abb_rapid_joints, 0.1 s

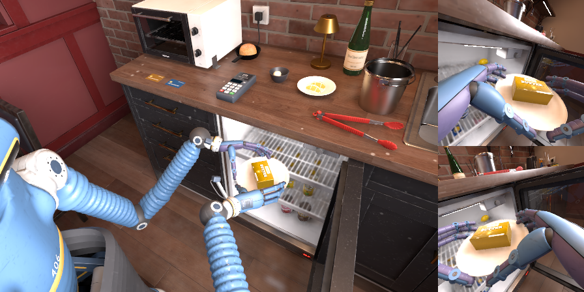R joints 85 20 -87 113 1 -69 143, 733 221 738, 39 77 -50, 92 -37 15, 116, tips 13 -29 138, 26 143 127, 6 134 140, -15 115 137. L joints 29 13 17 120 51 -74 37, 735 309 740, 34 -79 -50, -94 -31 -15, 116, tips 14 29 138, 25 -143 127, 6 -132 140, -14 -115 137. Torso joints 152. Camera 551 -397 1533, 8 73 -67, 98 -19 -9
T_ROB_R: MoveAbsJ [85.0,20.5,-87.2,113.3,1.2,-69.5,142.9], vmax, fine, tool0;
T_ROB_R: g_MoveTo 116.2;
T_ROB_R: Set_thumb [12.9,-29.3,137.5];
T_ROB_R: Set_index [25.5,142.6,127.3];
T_ROB_R: Set_middle [5.8,133.8,140.3];
T_ROB_R: Set_ring [-15.0,115.4,136.7];
T_ROB_L: MoveAbsJ [29.1,13.4,16.9,120.4,50.8,-73.6,37.0], vmax, fine, tool0;
T_ROB_L: g_MoveTo 116.2;
T_ROB_L: Set_thumb [13.5,28.9,137.8];
T_ROB_L: Set_index [25.2,-143.0,127.3];
T_ROB_L: Set_middle [5.7,-132.5,140.3];
T_ROB_L: Set_ring [-14.4,-114.9,136.8];
Set_torso [151.8];

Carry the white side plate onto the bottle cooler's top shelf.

T_ROB_R: MoveAbsJ [85.0,20.1,-88.5,105.5,1.8,-55.1,140.9], vmax, fine, tool0;
T_ROB_R: Set_thumb [13.9,-27.1,138.7];
T_ROB_R: Set_index [25.2,142.3,127.2];
T_ROB_R: Set_middle [4.9,133.9,140.3];
T_ROB_R: Set_ring [-11.0,109.3,138.2];
T_ROB_L: MoveAbsJ [27.2,13.2,15.5,118.0,44.5,-66.5,39.4], vmax, fine, tool0;
T_ROB_L: Set_thumb [15.0,26.8,138.8];
T_ROB_L: Set_index [25.2,-142.8,127.7];
T_ROB_L: Set_middle [5.3,-133.1,140.5];
T_ROB_L: Set_ring [-10.3,-109.9,137.6];
